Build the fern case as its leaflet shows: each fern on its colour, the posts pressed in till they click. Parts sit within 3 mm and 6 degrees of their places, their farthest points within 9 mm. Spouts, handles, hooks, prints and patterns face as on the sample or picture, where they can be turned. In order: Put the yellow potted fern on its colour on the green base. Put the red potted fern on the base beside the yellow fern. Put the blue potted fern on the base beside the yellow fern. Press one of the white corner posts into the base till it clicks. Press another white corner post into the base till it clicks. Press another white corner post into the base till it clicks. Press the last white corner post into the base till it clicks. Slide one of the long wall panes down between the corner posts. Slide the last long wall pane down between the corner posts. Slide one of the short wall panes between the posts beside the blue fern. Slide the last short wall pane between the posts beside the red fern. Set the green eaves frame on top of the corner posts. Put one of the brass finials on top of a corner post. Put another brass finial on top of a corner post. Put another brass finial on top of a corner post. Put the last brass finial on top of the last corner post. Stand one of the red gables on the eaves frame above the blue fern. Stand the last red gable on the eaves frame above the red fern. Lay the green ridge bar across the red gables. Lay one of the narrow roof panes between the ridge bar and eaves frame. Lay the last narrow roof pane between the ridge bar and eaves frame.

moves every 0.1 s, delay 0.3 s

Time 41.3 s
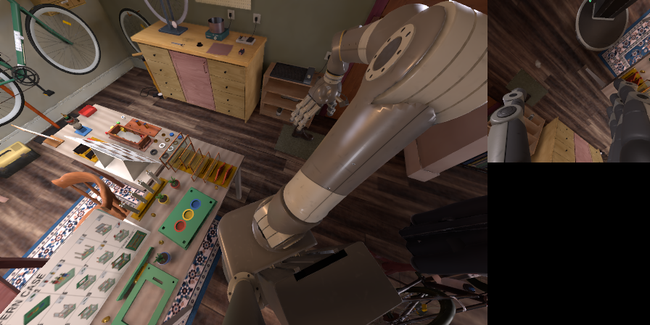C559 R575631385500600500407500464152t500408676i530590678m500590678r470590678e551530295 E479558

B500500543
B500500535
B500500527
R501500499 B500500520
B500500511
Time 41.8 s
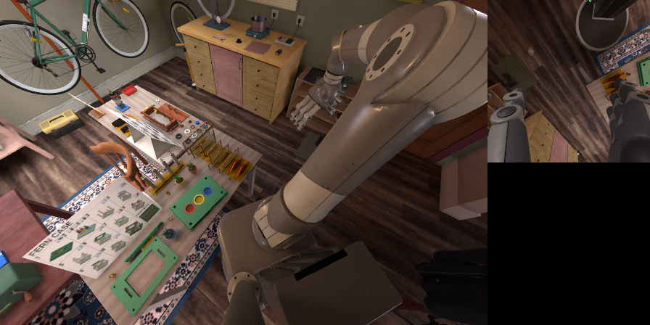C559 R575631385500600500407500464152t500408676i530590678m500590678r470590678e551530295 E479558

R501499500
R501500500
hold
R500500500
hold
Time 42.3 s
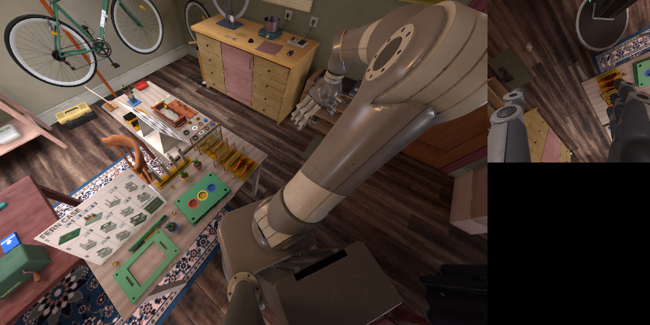C559 R575631385500600500407500464152t500408676i530590678m500590678r470590678e550530295 E479558

hold
E501500
E514500
E542500
E575500
E602500
E612500
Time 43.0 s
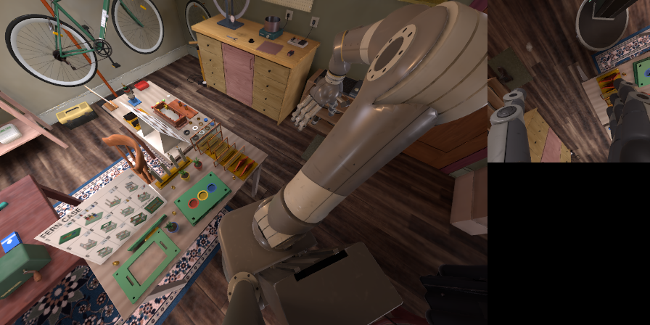C559 R578631384500600500406500466152t500408676i530590678m500590678r470590678e551530295 E480558

E602500
E574500
hold
hold
hold
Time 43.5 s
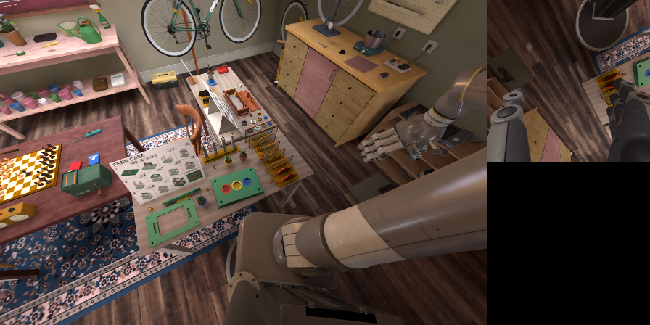C559 R641631327500600500401500514152t500408676i530590678m500590678r470590678e575530261 E508558

hold
hold
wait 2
R496495502
R489493506t500504500i500496500m500496500r500496500
R477502513t500512500i500488500m500488500r500488500
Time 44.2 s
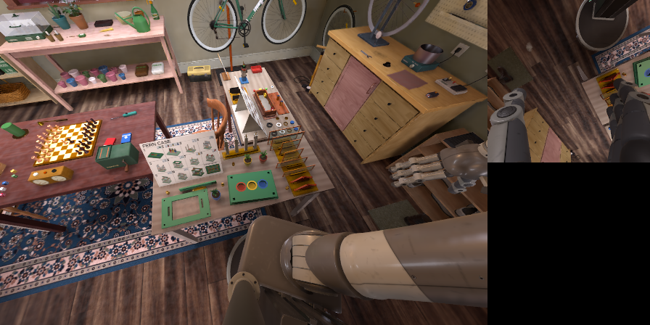C559 R653631306500600500404500528152t500408676i530590678m500590678r470590678e579530249 E516558

R466513519i500489500m500489500r500489500
R461519522t500510499i500490499m500490499r500490499
R458520523t500508499i500490499m500490499r500490499
R458521522t500507500i500489500m500489500r500489500
R458520523t500506500i500488500m500488500r500488500
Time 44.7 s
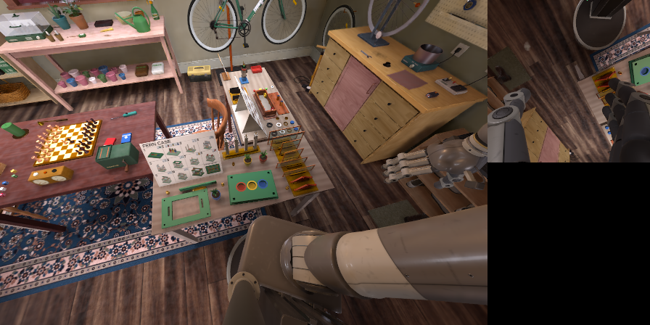C559 R644632311500600500404500528138t500418677i530579679m500579679r470579679e574528251 E516558

R458520523t500507500i500488500m500488500r500488500
R458521523501501501500t500508500i500488500m500488500r500488500
R458521523t500508499i500488500m500488500r500488500
R458520523t500509499i500488500m500488500r500488500e506502508
R458520524t500510500i500489500m500489500r500489500e509504510
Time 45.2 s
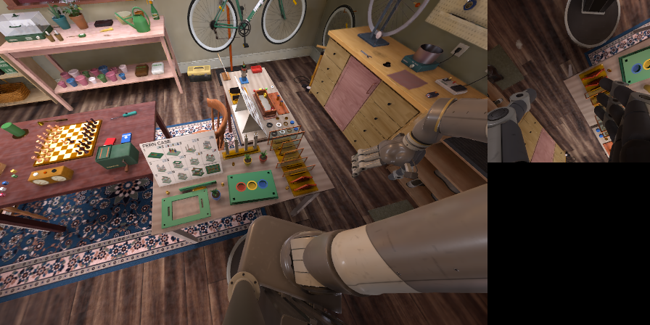C559 R621644324500600500404500528111t500428676i530562678m500562678r470562678e568526256 E516558

R458521524t500511500i500495500m500495500r500495500
R458521523t500511500i500496500m500496500r500496500
R458520523t500511500i500498500m500498500r500498500
R458520523t500500499i500499500m500499500r500499500
R458520523t500506500i500495500m500495500r500495500
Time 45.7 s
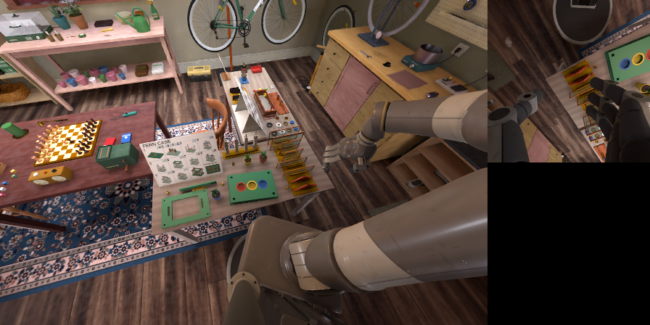C559 R597655337500600500404500529082t500441676i530546678m500546678r470546678e571528262 E516558

R458520523t500503500i500499500m500499500r500499500
R458520523501500501500t500505500
R458521524t500504500i500499500m500499500r500499500
R458521524i500501500m500501500r500501500
R458520523
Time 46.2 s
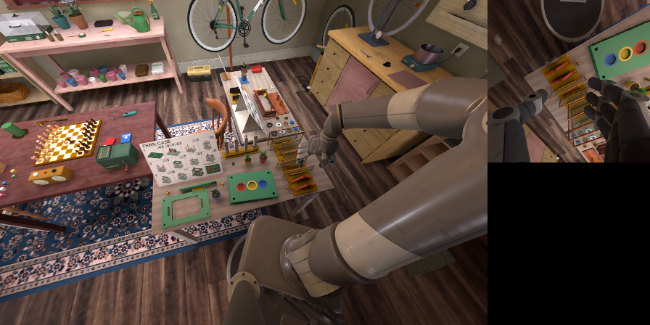C559 R574667350500600500404500529069t500450676i530542678m500542678r470542678e575532275 E516558

R458520523
R458520523
R458520523501501501500
R458520523
R458520523e486522533
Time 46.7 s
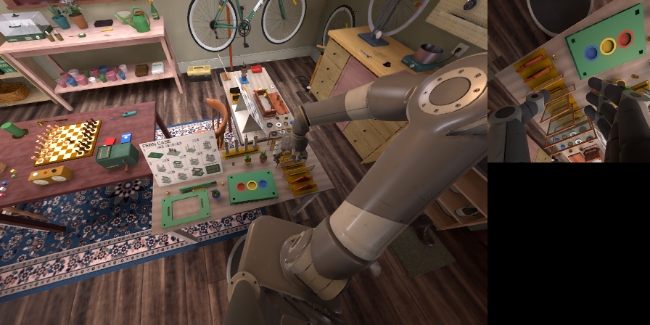C559 R550679363499600500404499530066t500453676i530543678m500543678r470543678e574541295 E516558

R458520523
R459520523
R458520523
R459520523
R462521521
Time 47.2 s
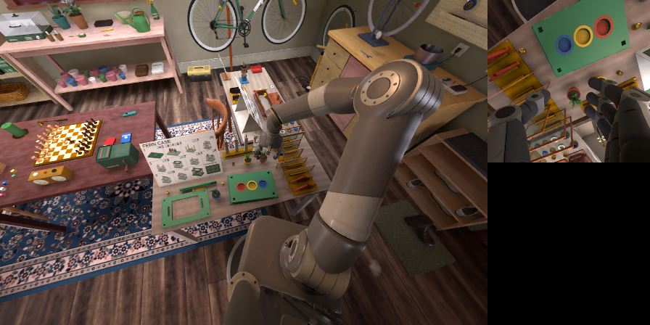C559 R527690376498600500405498531066t500454676i530543678m500543678r470543678e565553315 E516558

R468522518
R481520511
R493516504
R499508500
R500502500
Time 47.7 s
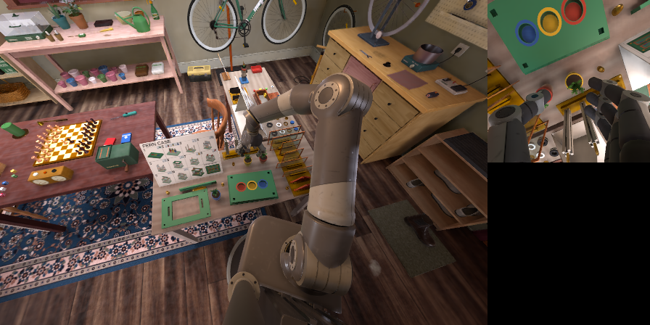C559 R506702387499600500405499530066t500454676i530543678m500543678r470543678e552567329 E516558

hold
hold
hold
R500507500
R500516499
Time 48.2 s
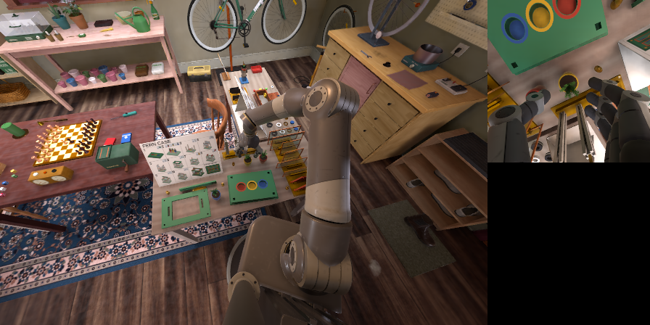C559 R504707389498600501405498530066t500454676i530544678m500544678r470544678e550570331 E516558

R500522499
R501523500
R501524500500501500500
R500523500
R499520499
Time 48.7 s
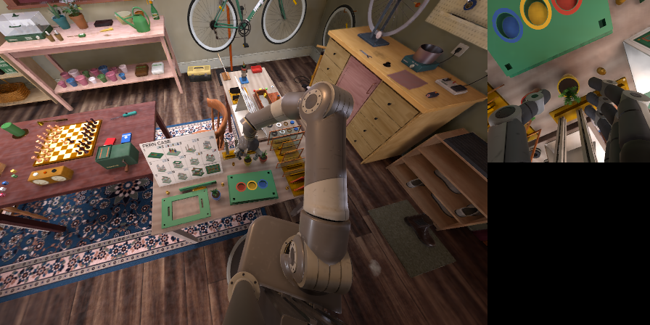C559 R504714388498600501405498530066t500454676i530544678m500544678r470544678e549574333 E516558

R500515500t500504500i500496500m500496500r500496500
R500509500t500512500i500488500m500488500r500488500
Rt500512500i500488500m500488500r500488500
R500501500t500502500i500499500m500499500r500499500
R501501500t500505499i500499499m500498499r500499499
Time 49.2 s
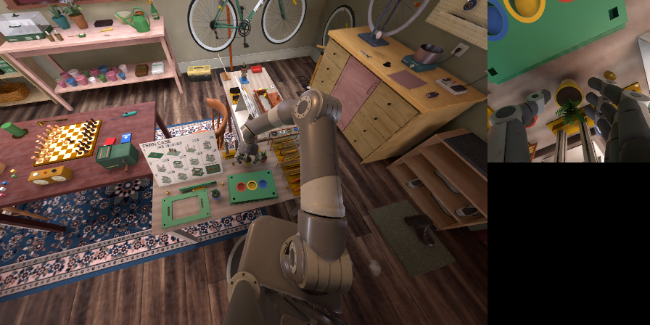C559 R504725389498600500405498531063t500455676i530542678m500542678r470542678e547582337 E516558

Rt500509498i500497499m500495499r500497499
Rt500511498i500494499m500493499r500494499
Rt500509498m500493499
Rt500510498i500496499m500489498r500496499
R500499500i500496500m500488498r500496500
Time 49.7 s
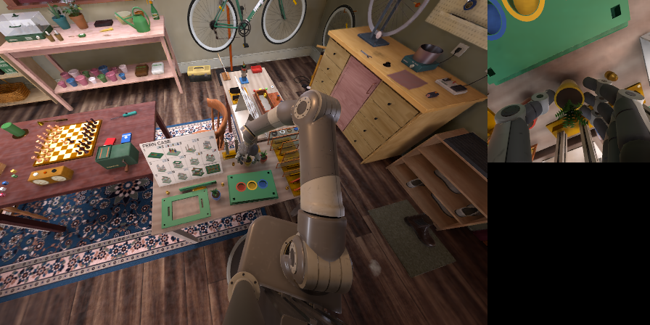C559 R504726389498600501405498531049t500464675i530533677m500536678r470533677e547582338 E516558

R500492499i500497500r500497500e506496498
R500483496t500510498m500487498e507488494
R502476484500501500500
R504475470500502500500t500508498m500488498
R506481458500502500500t500506499m500488498
R508488452500502500500t500505499i500501500m500489498r500501500
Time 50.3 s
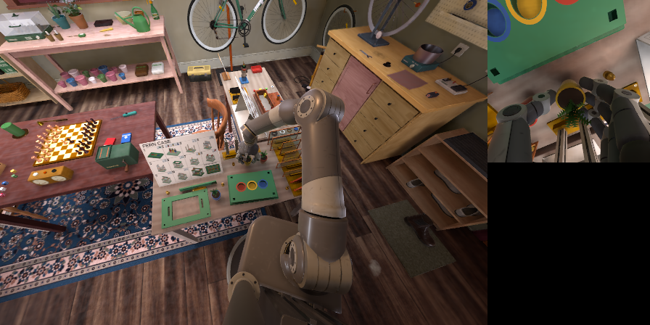C559 R504722388498600501405498531048t500466675i530527677m500538679r470527677e549580336 E516558

R508492449499503500500
R507493449t500505499m500490498
R507495452499502500500t500504499
R506498458499502500500m500488498
R504506473
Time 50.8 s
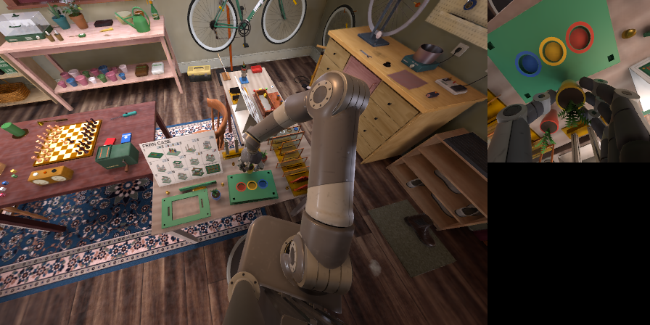C559 R507713365498600501406498535048t500466676i530527677m500538679r470527677e549562326 E516558

R502511489
R500509497t500507498
R500504499500501500500
Rt500508498m500488497
hold
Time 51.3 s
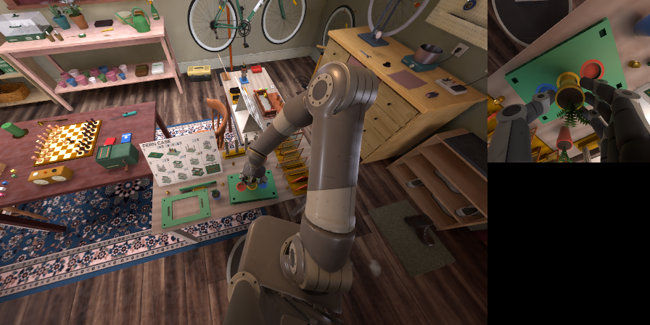C559 R510714347498600501407498537048t500465676i530528677m500537679r470527677e545555321 E516558

hold
R501503500
R501506499500500501500
R501507500
R501507500
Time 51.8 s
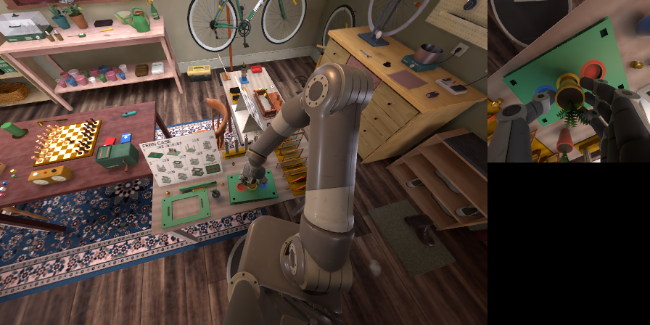C559 R510715347498600501408498538048t500465676i530528677m500537679r470528677e544556321 E516558

R500507500
R500507500
R501506500
R501505500
R500503500
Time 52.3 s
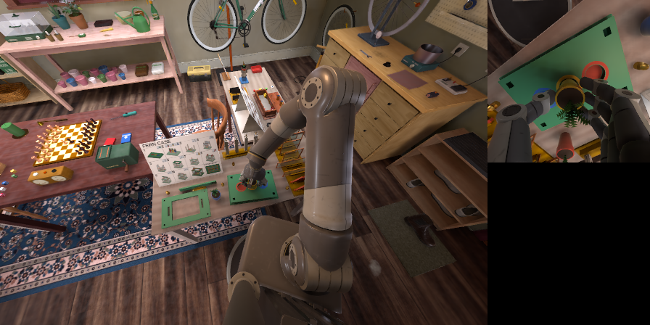C559 R510719347497600501408497538048t500465676i530528677m500537679r470528677e542558324 E516558

hold
hold
hold
R500500500t500504499m500494499
R500501500t500501500m500499500
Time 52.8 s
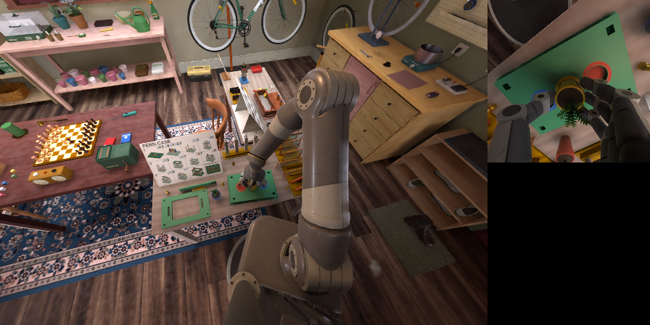C559 R510721347497600501408497538048t500465676i530528677m500537679r470528677e541560325 E516558

R500501500t500498500i500502500m500501500r500502500
R500501500t500497500i500503500m500502500r500503500
Rt500496500i500505500m500503500r500505500
R500498500t500492500i500511501m500507500r500511501
R500491500t500491500i500513501m500507499r500513501
R501484499m500503499
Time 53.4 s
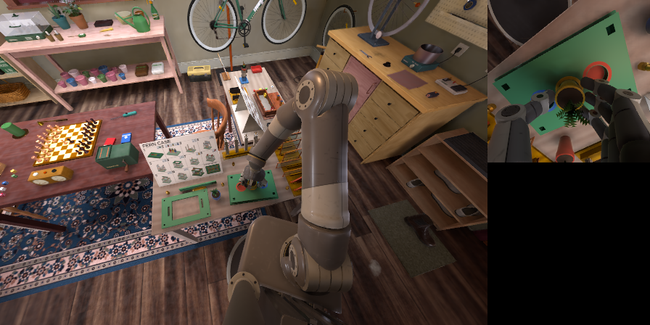C559 R510722347497600501408497538053t500463676i530530677m500539679r470530677e541560325 E516558

R500474499
R500465500
R501457500
R502456504i500501500r500501500
R507466517500504500500
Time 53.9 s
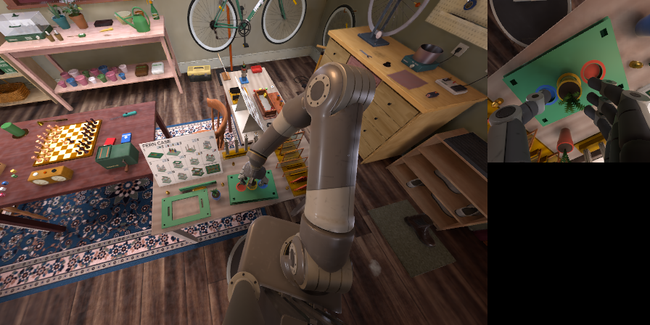C559 R510713347497600501408497538067t500454676i530543678m500544678r470543678e544556321 E516558

R513481532499508500500
R517495542499511500500e518512511
R518504545499512500500
R518508545500513500500
R518508545500513500500
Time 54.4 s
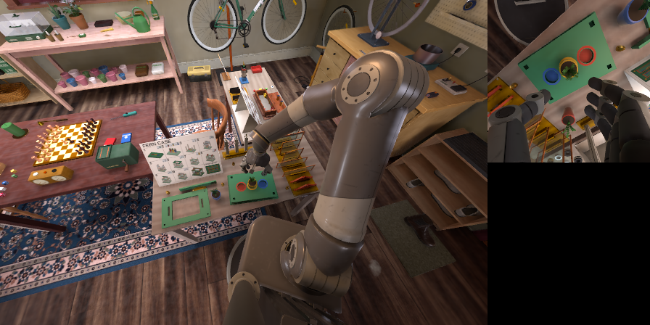C559 R514696357497600501411497545067t500454676i530543678m500544678r470543678e554546311 E516558

R519507545500513499500
R519508544501513499500
R517510540501511500500
R514512533501509500500
R509514520501506499500
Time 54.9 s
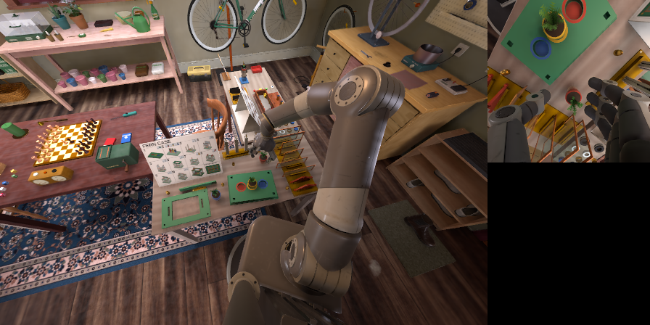C559 R524700381498600500425498566067t500454676i530544678m500544678r470544678e560558321 E516558

R503513508
R500508501
R500502500
hold
hold
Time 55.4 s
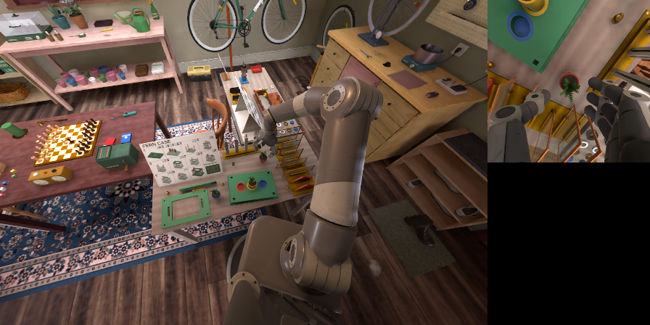C559 R530707393499600501433499574067t500454676i530544678m500544678r470544678e561568328 E516558

hold
R499508500
R499516499500500501500
R499521499
R500522500
R499524500
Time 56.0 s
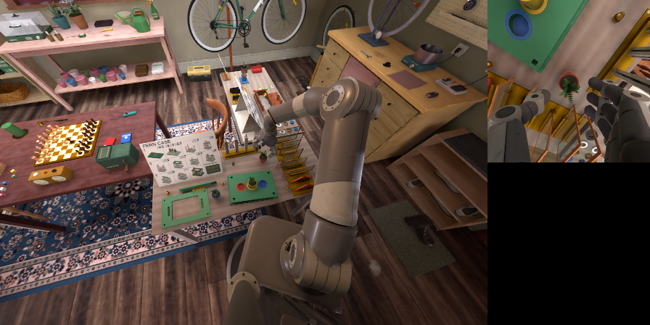C559 R529708394499600501433498574067t500454676i530544678m500544678r470544678e560569329 E516558

R499524500
R500520500
R501515500t500504500i500496500m500496500r500496500
R501509500t500512500i500488500m500488500r500488500
Rt500512500i500488500m500488500r500488500
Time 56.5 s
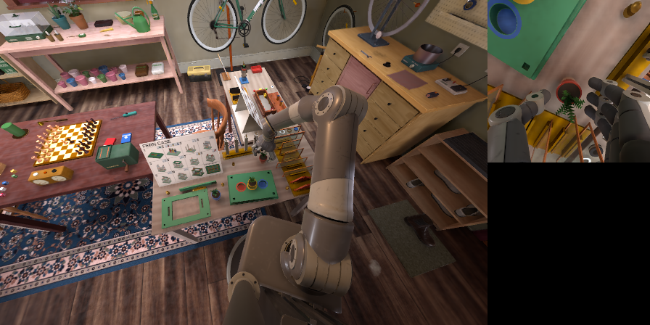C559 R529721393498600501433498574067t500454676i530544678m500544678r470544678e559577334 E516558

R500501500t500502500i500499500m500499500r500499500
Rt500505499i500499500m500498500r500499500
Rt500509498i500497499m500495499r500497499
Rt500511498i500495499m500493499r500495499
Rt500509498
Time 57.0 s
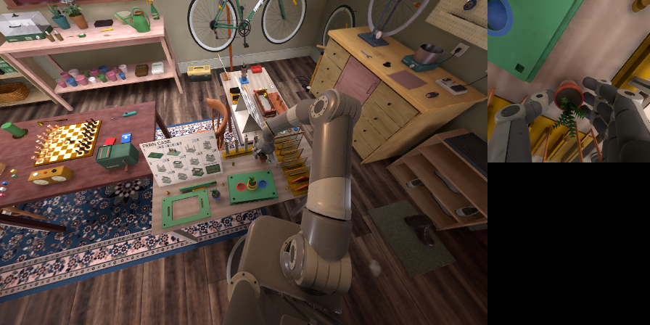C559 R529725393498600501433498574052t500462676i530535678m500537678r470535678e559581335 E516558

Rt500510498i500495499m500490498r500495499
R500499500m500488498
R499492499e504496497
R499482498t500510498i500498500m500487498r500498500
R496470494t500509498
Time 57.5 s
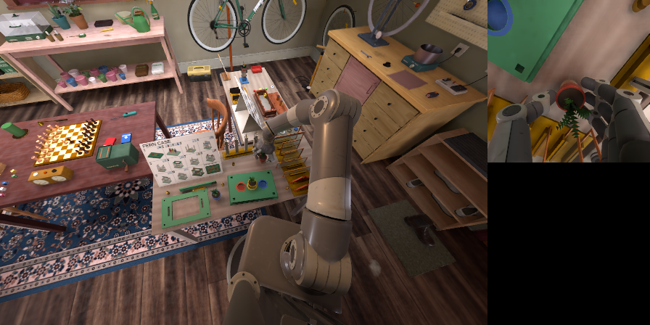C559 R529725393498600501433498574048t500466675i530529677m500538679r470529677e559581335 E516558

R490462487500501500500
R483464477t500507498m500488497
R477470469499501500500t500506499i500501501m500489498r500501501
R474475464499502500500t500505499
R473478462
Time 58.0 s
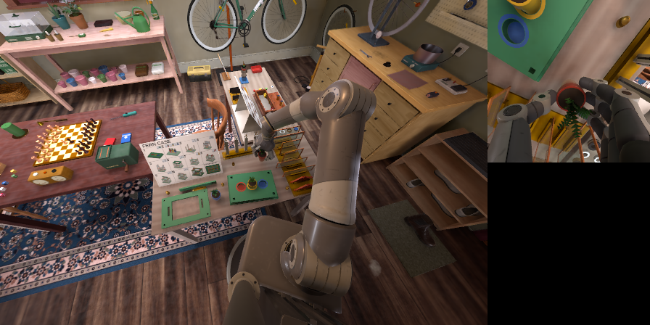C559 R526711389498600502434497575048t500467675i530526677m500538679r470526677e559571330 E516558

R472480461499501500500t500505499m500490498
R473480462499501500500t500504499i500501500r500501500
R472480462499501500500m500491498
R472481462499501500500t500503499
R472488461499502500500t500504499m500489498
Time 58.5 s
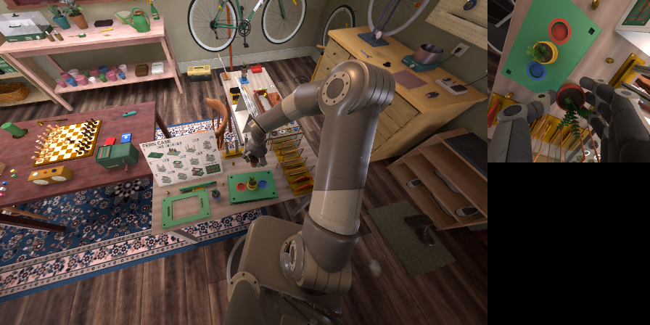C559 R511698369498600502435498576048t500466676i530528678m500538679r470528678e551554319 E516558

R473498461t500506499
R478518470t500507499i500499500m500489498r500499500e482503504
R484536480499501500500e479516519
R492544490
R497542496500501501500m500491499
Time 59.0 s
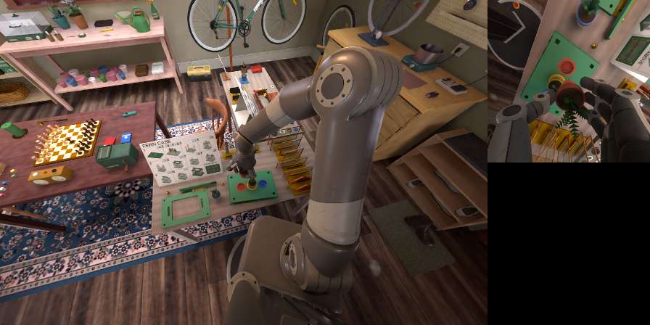C559 R496693348499600502437498578048t500465676i530528678m500537679r470528678e541543308 E516558

R500531498
R501518500t500505499i500501500r500501500
R500508501t500504499m500491498
Rt500503499
R500500500i500501500m500492498r500501500
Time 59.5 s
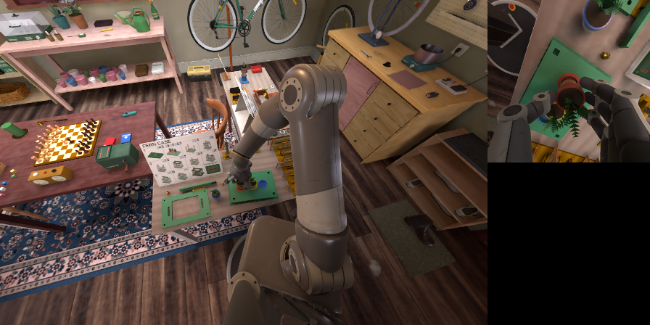C559 R493714344498600501439498579048t500466676i530528678m500538679r470528678e530554319 E516558

Rt500504499m500491498
Rt500506499i500499500m500490498r500499500
Rt500508498
Rm500490498
hold
R500500500
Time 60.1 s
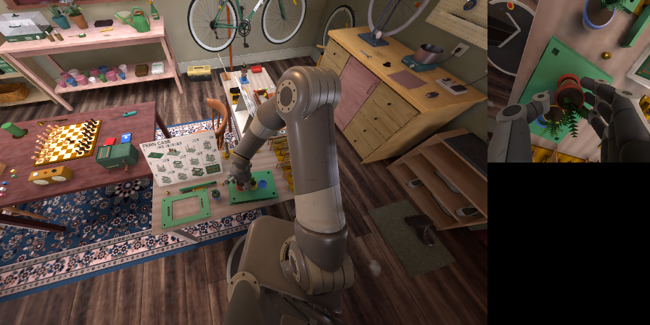C559 R493715344498600501439498579048t500465676i530528678m500537679r470528678e528556320 E516558

R500503500
R501507500501500500500t500506499m500491499
R501508500
R500507500m500490498
R500507500m500491498
R501507500t500505499i500501500r500501500
R500506500
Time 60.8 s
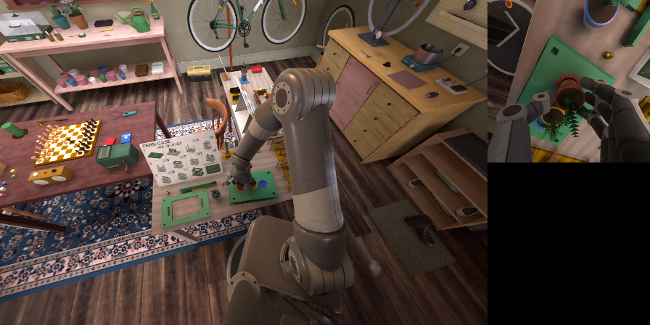C559 R493718344498600502439497579048t500466676i530528678m500537679r470528678e526557321 E516558

R500505499
R500503499
Rm500490498
Rt500506499
R501500500
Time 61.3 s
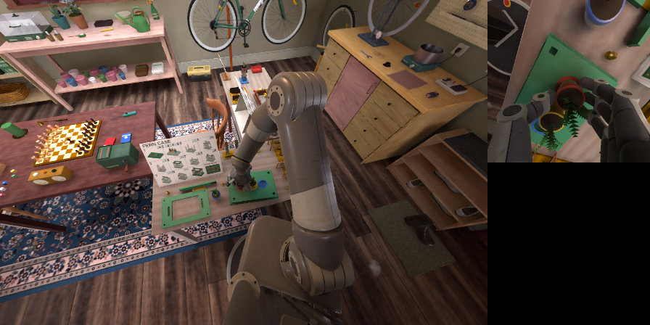C559 R493721344498600502439497579048t500465676i530528678m500537679r470528678e524560322 E516558

Rt500505499m500492499
R500501500t500502500m500497500
Rt500499500i500501500m500501500r500501500
R500501500t500498500i500503500m500502500r500503500
Rt500497500i500504500m500503500r500504500
Rt500496500i500505500m500504500r500505500
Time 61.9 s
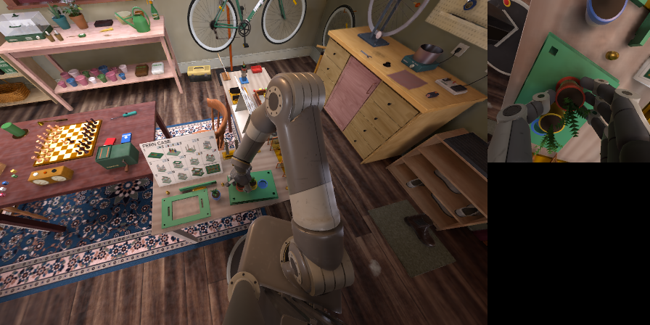C559 R493722344498600502439497579049t500465676i530529678m500538679r470529678e523560323 E516558

R500498500t500490499i500513500m500509499r500513500
R500491500t500491500m500505499
R500482500t500494500m500501499
R500471499500501500500
R497461498500502500500
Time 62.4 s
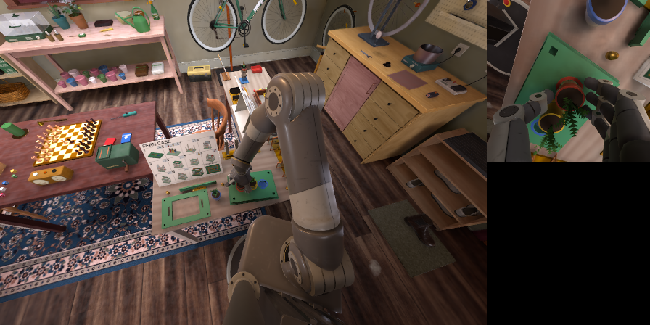C559 R493721344498600502439497579064t500458676i530539678m500545679r470539678e523560322 E516558

R488457495500503499500
R477461491499505499500
R464474486499505500500
R455489483499505500500
R452501481499505500500e471506499
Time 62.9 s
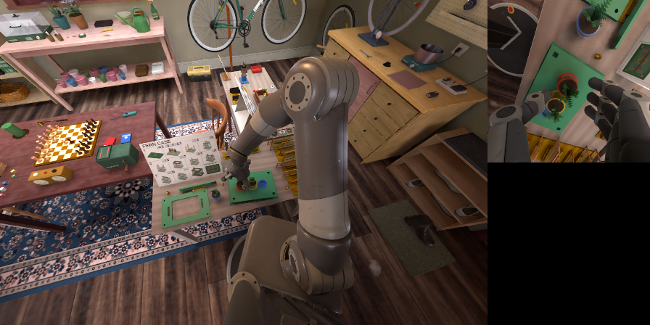C559 R489703343499600503442497581067t500454676i530544678m500544678r470544678e530549313 E516558

R452508482500505500500e468511502
R456512483500505500500
R462514485500504500500
R476515491500503501500
R491514496500502501500
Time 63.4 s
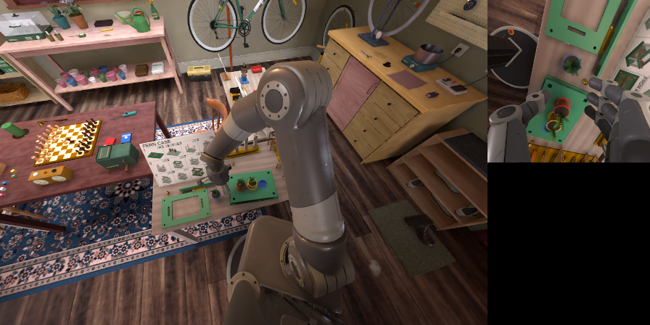C559 R465700333499600502450498587067t500454676i530544678m500544678r470544678e518548309 E516558

R499509499
R500503500
hold
hold
hold
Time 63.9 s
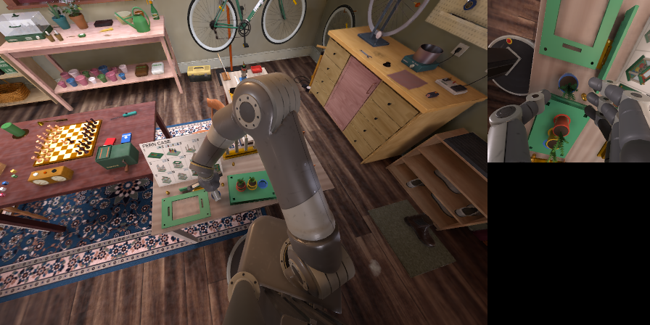C559 R456707330499600501454498589067t500454676i530544678m500544678r470544678e507554310 E516558

R501508500
R502516500
R502521500500501500500
R500523500
R500524500
R500523500
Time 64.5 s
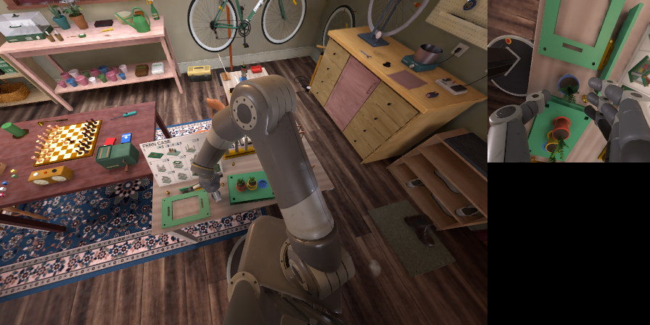C559 R457710330499600501454498589067t500454676i530544678m500544678r470544678e505556312 E516558

R501520500
R500515500t500504500i500496501m500496500r500496501
R500509500t500512500i500488501m500488500r500488501
R500503500t500512500i500488500m500488500r500488500
R500501500t500503500i500499500m500499500r500499500
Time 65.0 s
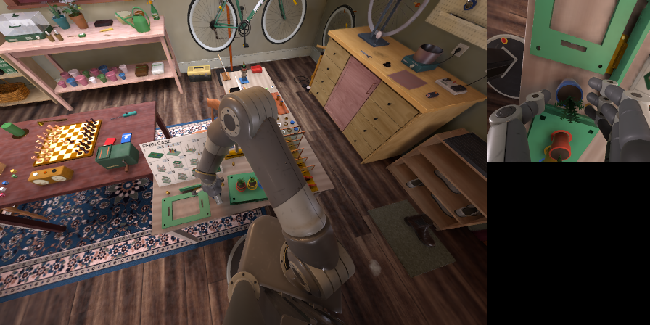C559 R457723330499600501454498589067t500454676i530544678m500544678r470544678e498565315 E516558

R500501500t500506498i500498499m500498499r500498499
Rt500510498i500497499m500494499r500497499
Rt500511498i500494499m500492499r500494499
Rt500509498
Rt500510498i500495499m500488498r500495499
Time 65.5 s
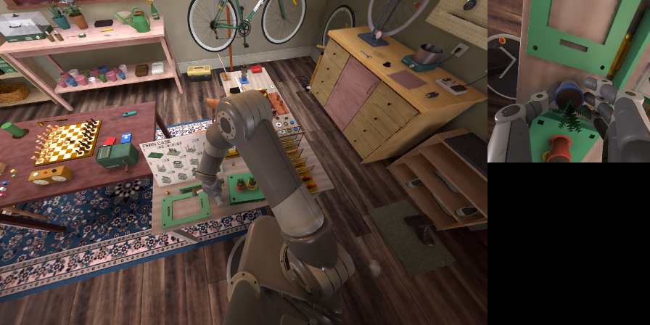C559 R457726330499600502455498589051t500463676i530535678m500537678r470535678e496566315 E516558

R501499500m500487498
R501491500
R501481500m500486498
R502467500500501500500t500508498m500487498
R505457501500503500500t500507498m500489498
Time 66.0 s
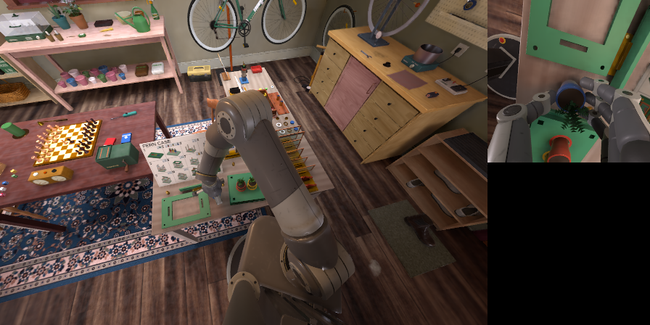C559 R457725330499600502455498589048t500467675i530528677m500538679r470528677e497566315 E516558

R514453504500505500500t500506499i500500501r500500501
R523455506500505500500i500501501r500501501
R533462509499505500500t500505499
R541470511499505499500m500490498
R546478513499505499500t500504499i500501500r500501500
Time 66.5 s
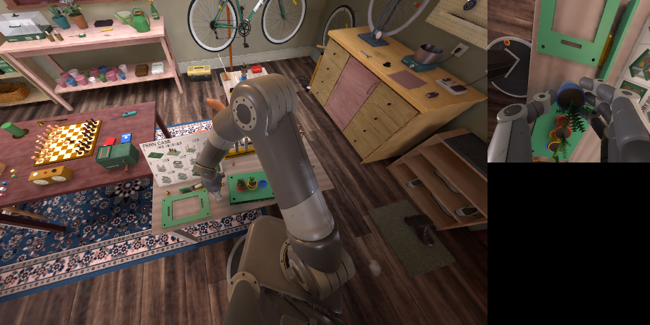C559 R460707331499600502458497591048t500467675i530527677m500539679r470527677e508553310 E516558

R549483513500505500500m500491498e537486492
R550485514500505500500e536488491
R550485514499506500500i500501500m500489498r500501500
R549485513499506500500t500505499
R549486513500505499500t500506499i500499500m500489498r500499500
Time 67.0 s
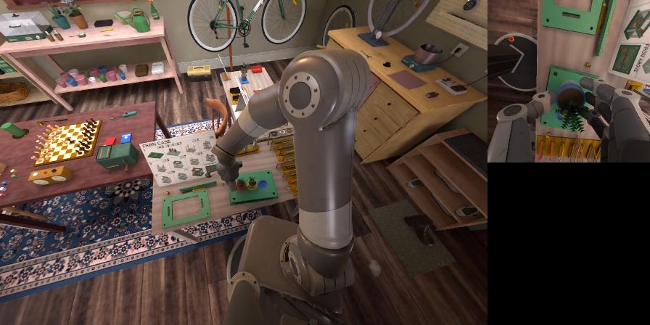C559 R482691337499600502467497594049t500466676i530528677m500538679r470528677e528540302 E516558

R549488514500505499500t500507499m500489498
R549494514500505499500
R544510512500505500500
R537527510500505500500t500506499i500501500m500491498r500501500
R523541507500505499500t500505499
